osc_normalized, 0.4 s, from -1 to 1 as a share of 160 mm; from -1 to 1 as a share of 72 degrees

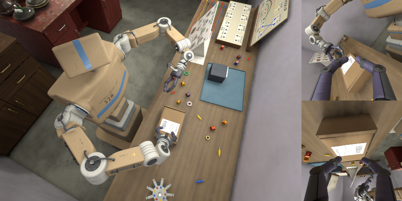R 484 -90 935, -5 65 -76, -99 4 10, 51, tips 0 -34 146, 0 33 147. L 398 127 1004, -19 -92 -33, -62 37 -69, 16, tips 0 17 146, 0 -16 147. Base. Camera 503 -317 1785, -19 39 -90, 92 39 -3

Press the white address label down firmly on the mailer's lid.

[0.060, 0.097, -0.189, -0.002, 0.016, -0.004, 0.20, 0.000, 0.000, 0.000, 0.000, 0.000, 0.000, 0.000, 0.002, 0.000, 0.000, 0.000, 0.000, 0.73, 0.000, 0.000, 0.000, 0.000, 0.000, 0.000, 0.000, 0.000, 0.000]
